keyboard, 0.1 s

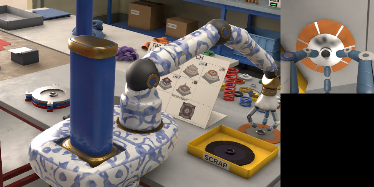R 551 790 1661, -1 100 0, 100 1 5, 51, tips 0 -33 135, 29 17 134, -29 17 134. Base. Camera 822, 2 37 93, 100 -6 0

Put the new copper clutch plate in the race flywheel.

> f6 x1
